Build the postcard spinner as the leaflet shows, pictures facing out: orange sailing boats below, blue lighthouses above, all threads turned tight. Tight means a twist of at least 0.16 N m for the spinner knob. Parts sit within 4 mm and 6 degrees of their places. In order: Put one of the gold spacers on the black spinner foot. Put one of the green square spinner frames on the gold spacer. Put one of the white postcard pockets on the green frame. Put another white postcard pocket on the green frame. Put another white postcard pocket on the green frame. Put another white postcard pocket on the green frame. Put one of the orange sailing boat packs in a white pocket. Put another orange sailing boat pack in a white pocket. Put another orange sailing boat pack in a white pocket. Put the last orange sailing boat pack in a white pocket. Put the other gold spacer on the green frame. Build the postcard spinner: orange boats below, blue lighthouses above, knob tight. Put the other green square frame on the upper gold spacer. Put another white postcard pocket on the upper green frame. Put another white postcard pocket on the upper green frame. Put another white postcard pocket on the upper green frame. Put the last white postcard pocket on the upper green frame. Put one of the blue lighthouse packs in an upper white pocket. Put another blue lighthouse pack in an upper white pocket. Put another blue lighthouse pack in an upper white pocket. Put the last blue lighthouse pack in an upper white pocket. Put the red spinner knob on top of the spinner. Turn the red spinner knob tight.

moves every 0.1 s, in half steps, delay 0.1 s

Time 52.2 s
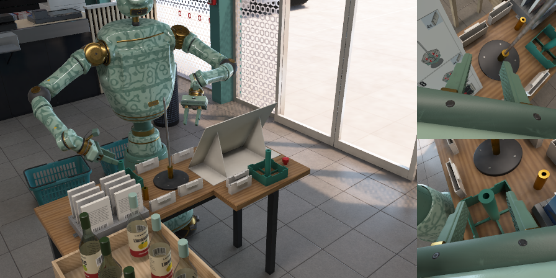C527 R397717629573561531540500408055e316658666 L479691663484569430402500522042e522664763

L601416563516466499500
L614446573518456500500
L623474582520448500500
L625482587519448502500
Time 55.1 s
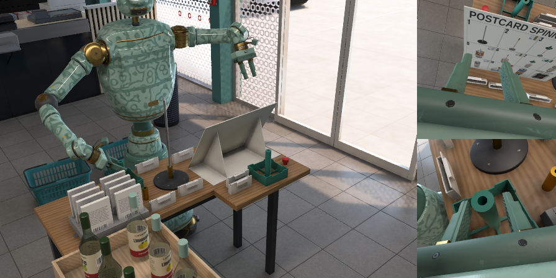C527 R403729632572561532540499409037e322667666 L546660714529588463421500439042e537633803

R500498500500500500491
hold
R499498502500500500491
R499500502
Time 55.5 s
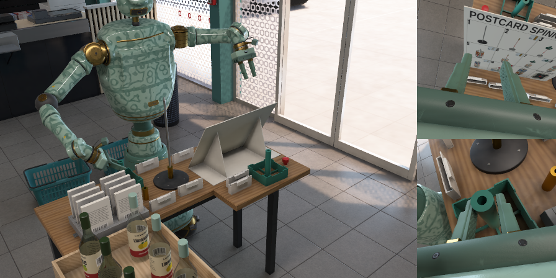C527 R403729632572561532541500409024e322667666 L546660714529588463421500439042e537633803

hold
hold
R500480500500500500494
R500456500
R504432500
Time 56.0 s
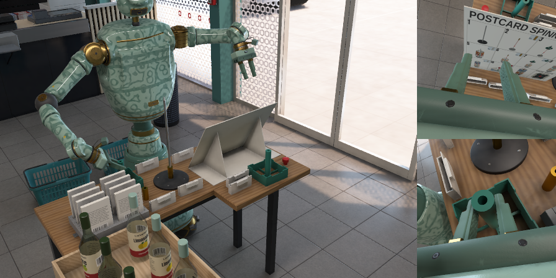C527 R403728632572561532540500409025e321666666 L546660714529588463421500439042e537633803

R511416501
R517396501
R522384504
R524374505
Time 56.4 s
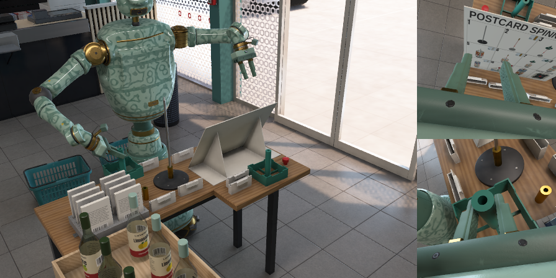C527 R405711632572562531540499409025e317657665 L546660714529588463421500439042e537633803

R526370506501500498500
R527370504
R530368503
R529368505
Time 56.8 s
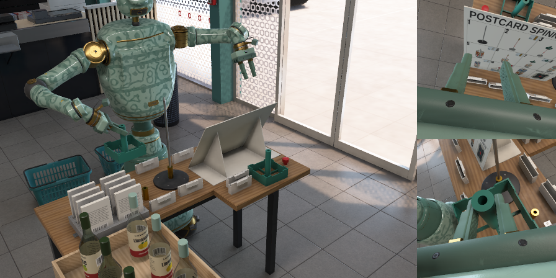C527 R410684633572562531540500408025e316649662 L546660714529588463421500439042e537633803

R531368505
R535372505
R537370506
R540372508
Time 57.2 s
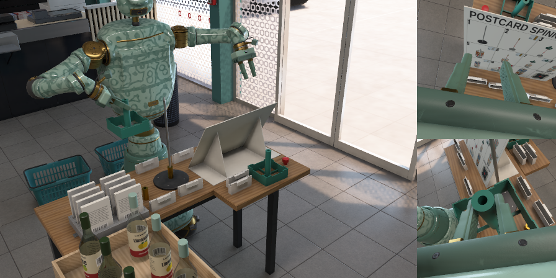C527 R417657634572562532540500408025e322645657 L546660714529588463421500439042e537633803

R547376509
R565388513500502500500
R582402519
R598426526
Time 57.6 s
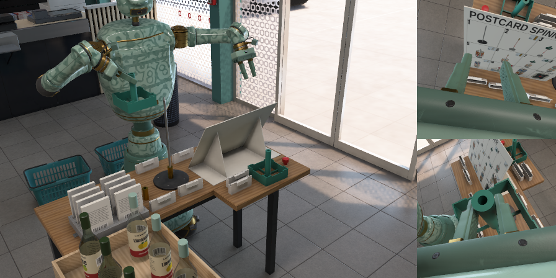C527 R427631636572562532540500408025e337639648 L546660714529588463421500439042e537633803

R606448532
R598476531
R578502523499502497500
R544526514
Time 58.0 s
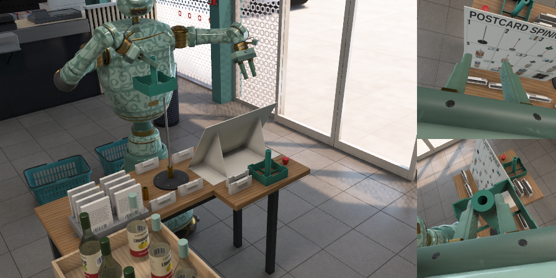C527 R449620642572562531540501408025e358633644 L546660714529588463421500439042e537633803

R517538506
R502528501
hold
hold
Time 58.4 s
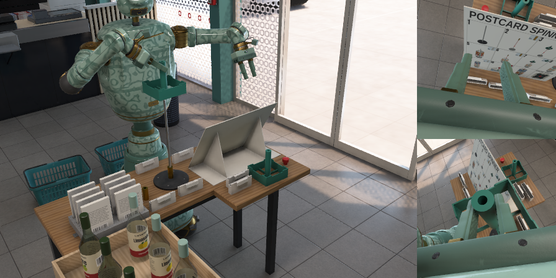C527 R455626643573561531539500408025e361636644 L546660714529588463421500439042e537633803

hold
hold
R496506498
R495514496
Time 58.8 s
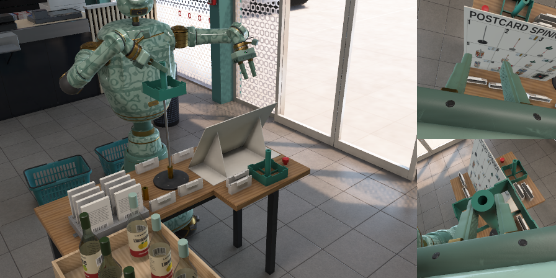C527 R455626643573561531539500408025e361636644 L546660714529588463421500439042e537633803

R495518496
R496518498
R496516498
R498514499
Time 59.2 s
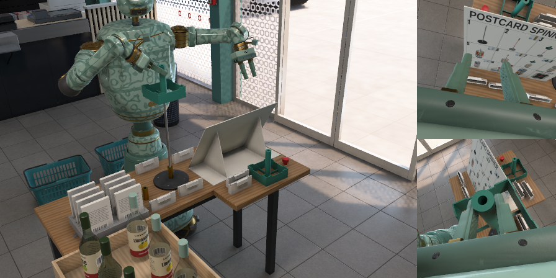C527 R454630642573561531539500408025e359639644 L546660714529588463421500439042e537633803

R499516502
R499516502
R497514501
R500520500
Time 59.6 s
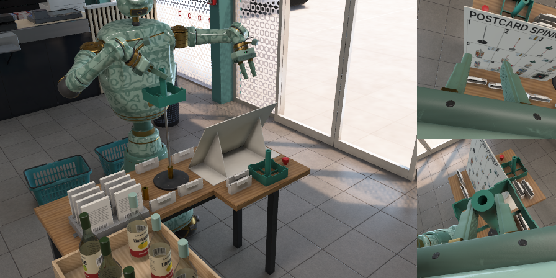C527 R454632642573561531539500408025e358641644 L546660714529588463421500439042e537633803

R500522500
hold
R503522499502500505500
hold
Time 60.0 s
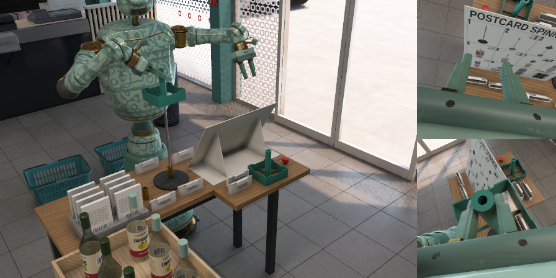C527 R453632642574560530539498408025e357641644 L546660715529588463421500439042e537633803

R504520500502500505500
R504510502
R502498501
R502486501
R499472502
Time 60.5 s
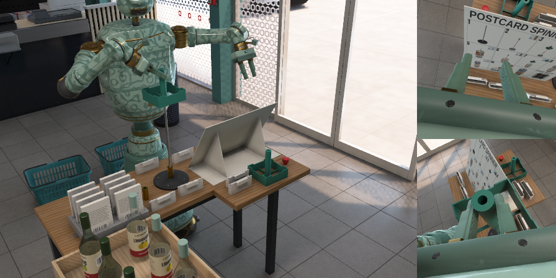C527 R454633642573561530538500408025e358641644 L546660714529588463421500439042e537633803

R498466504
R499472502
R500484500
hold
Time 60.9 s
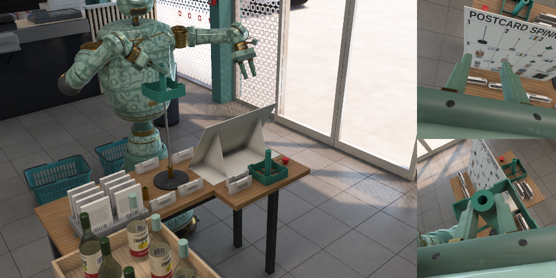C527 R454627642573561531538500408025e360637644 L546660714529588463421500439042e537633803

hold
hold
hold
R499508502
R499516502500502500500
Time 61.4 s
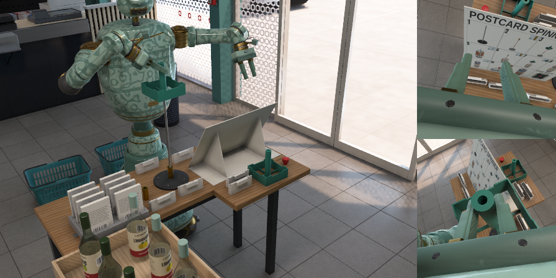C527 R454627642573561531538500408025e360637644 L546660714529588463421500439042e537633803

R499520502
R498520499
R498520499
R499518502
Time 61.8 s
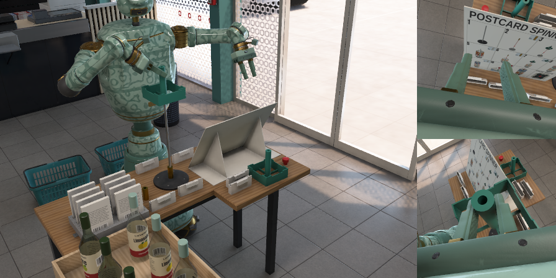C527 R454631642573561530538500407025e358639644 L546660714529588463421500439042e537633803

R499518502
R499516502
R499512502
hold
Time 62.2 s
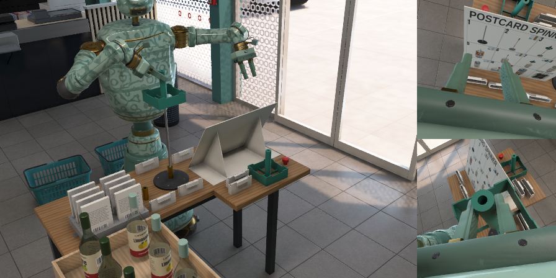C527 R454635643573561530538500407025e357642644 L546660714529588463421500439042e537633803

hold
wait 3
R499496502
hold
hold
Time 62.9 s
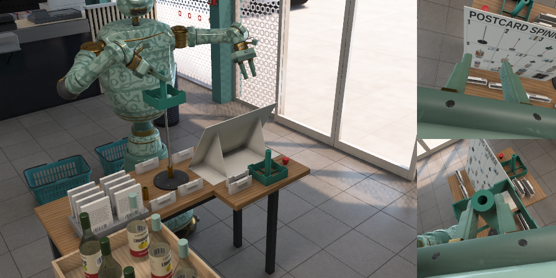C527 R454635643573561530538500407025e357642644 L546660714529588463421500439042e537633803

hold
R500524500
R500550500e489536508
R497574501
R497586501
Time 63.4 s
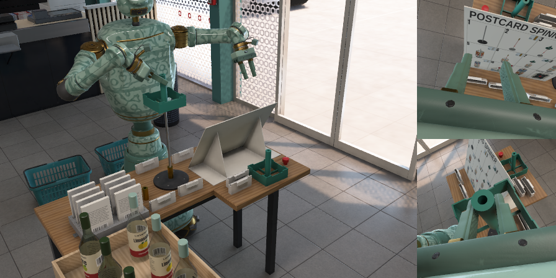C527 R454640643573561530538500407025e356645645 L546660714529588463421500439042e537633803

R499594502
R499592502
R500592500
R500594500
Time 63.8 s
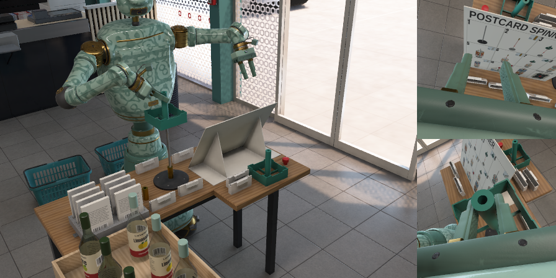C527 R454659643573561530538500407025e352655648 L546660714529588463421500439042e537632803

R500594500
R500594500
R500592500
R500592500
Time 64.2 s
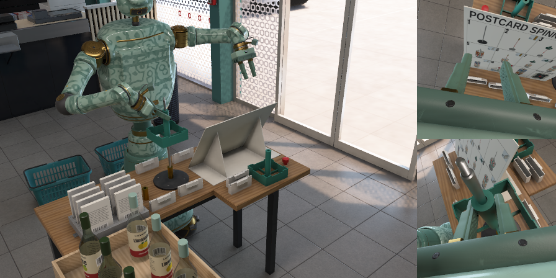C527 R454679643573561530538500407025e349663652 L546660714529588463421500439042e537632803

R500594500
R500592500
R500584500
R499574502
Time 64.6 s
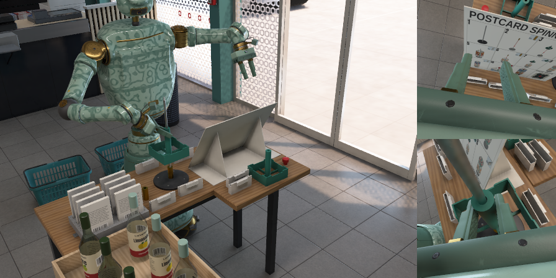C527 R454699643573561530538500407025e349671656 L546660714529588463421500439042e537632803

R499554502e506526516
R499532502
R499514502
R500502500
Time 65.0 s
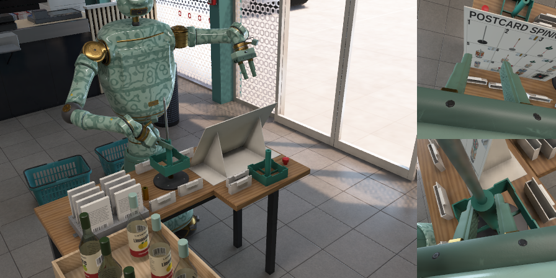C527 R454712643573561530538500407025e350676660 L546660714529588463421500439042e537633803

hold
hold
R500502500500500500519 L500472500
R497500501 L500442500
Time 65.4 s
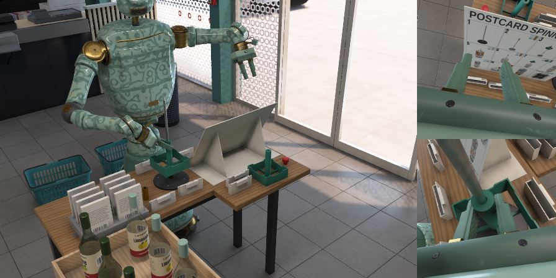C527 R454712643573561530538500407025e350676660 L546660714529588463421500439042e537633803

R483490494 L500406500
R467476487 L500386500
R455464479499504502500 L497396501
R447456471498510504500 L497424501
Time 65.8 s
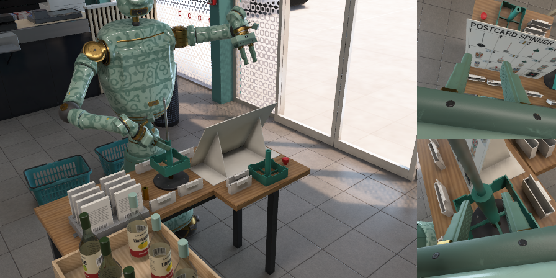C527 R449709641573561529537500407044e347675659 L546640714529588462420500439042e537625800

R442440459499522506500 L500460500
R436424448498534510500 L502486501
R434410438498542514500
R434402434498546514500
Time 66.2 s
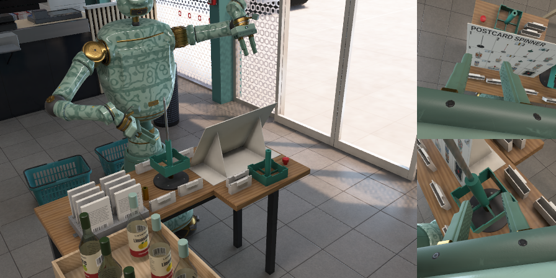C527 R437695631574566514519500402044e335666658 L546632714528588463420500439042e536619797

R433400431499550515500
R436400430501550516500
R436398430503552517500
R436398430504552515500
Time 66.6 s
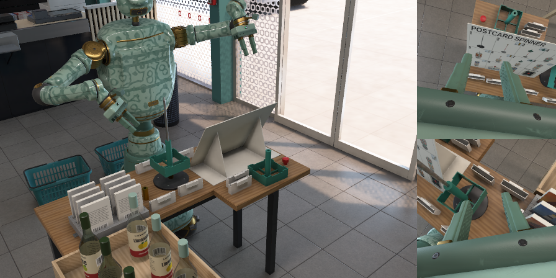C527 R423674617566574489483500401044e325652657 L546632714529588463420500439042e537619797

R429400434506550516500
R425404438507548514500
R416406439507548514500
R413410441508544515500
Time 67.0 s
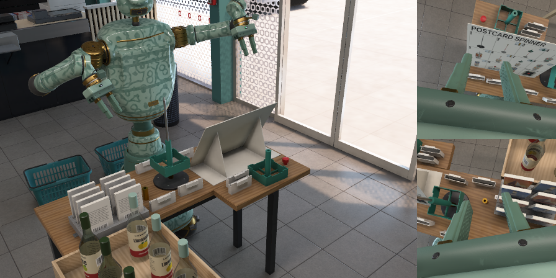C527 R407653603550581470448500414044e325641654 L546633714529588463420500439042e537619797

R413414446509542513500
R416422452508538511500
R432440461507530508500
R452458475506522507500
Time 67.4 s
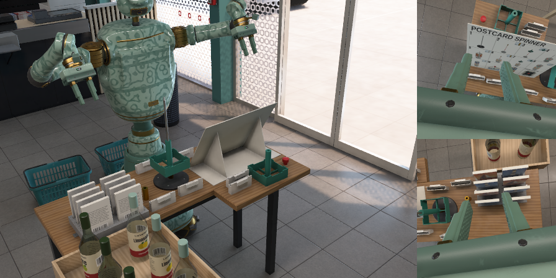C527 R389636592534587463425501433044e327631652 L546633714529588463420500439042e537619797

R475480486
R493492497501504503500
R500500500
hold
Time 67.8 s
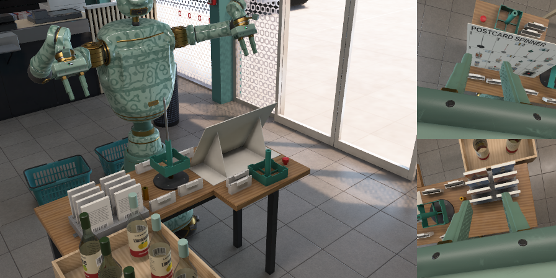C527 R384632590529588463421500439044e329626651 L546633714529588463420500439042e537619797

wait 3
R500500500
hold
R500500500
hold
hold
R500502500 L500502500
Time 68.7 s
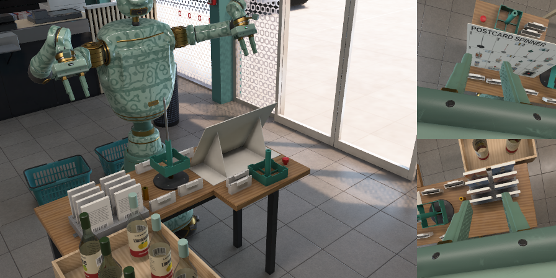C527 R385632589529588463421500439044e329627651 L546633714529588463420500439042e537619797

R500514500e501514498 L500514500e503510499
R501532498e496526498 L500532500e504522502
R501548498e492534498 L503548499502498501500e506536501
R501552498e492542498 L503552499e507546499
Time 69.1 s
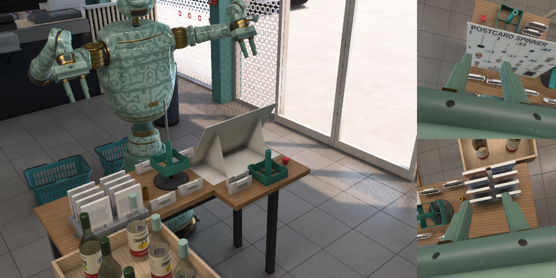C527 R385636589529588463421500439044e328629651 L546636714529588463420500439042e537622798

R500546500e495542496 L500546500e507546499
R499542502e498542495 L499542502e507544499
R499540502e498542495 L499540502e507542499
R499542502502500501500e498542495 L500542500e508544497
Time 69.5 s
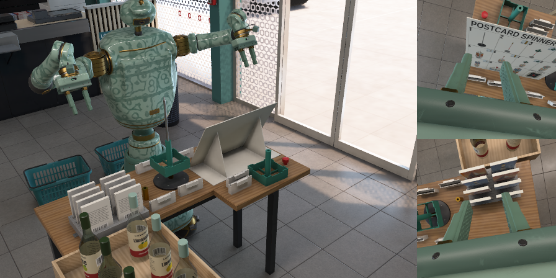C527 R385646589528588463421500439044e327638651 L547647714529589463421500439042e538631797

R499544502e498544495 L500544500e508548497
R499542502e498546495 L499542502e508546497
R499538502e498546495 L498538504e507544499
R497530501498500499500e498540495 L496530503e508538497
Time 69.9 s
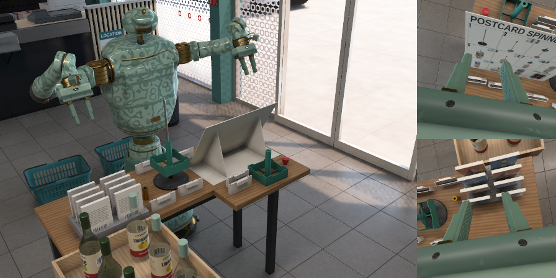C527 R385656589528589464421500439044e327648650 L547656714529589464421500439042e540641797

R496516503e500530496 L496516503e506528496
hold
R498496504 L499496502498500499500
hold
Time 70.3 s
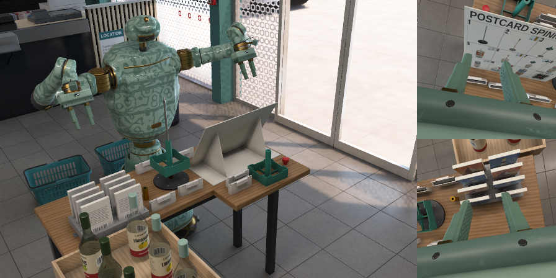C527 R385660589528588463421500439044e326654649 L546660714529589463421500439042e541647796

hold
hold
R505516518500492500500
R509534542498486499500
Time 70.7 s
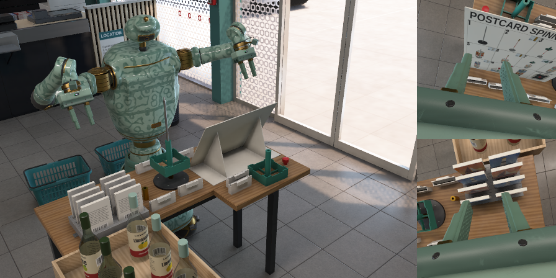C527 R385660589528588463421500439044e326654649 L546660714529588463421500439042e541647796

R514556569499478497500
R524572586499470497500
R534584598499462497500
R544590600499458497503
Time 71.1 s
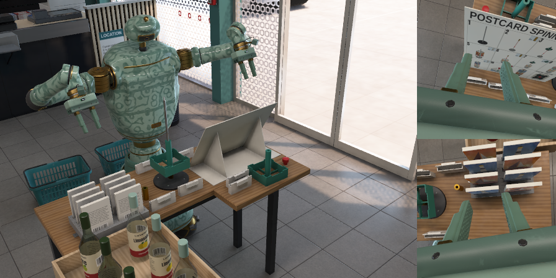C527 R388671602534588466431499428044e317657656 L546660714529588463421500439042e541647796

R553590593500458496500
R566592586501456494500
R583588568499456493500
R600582547499456493500
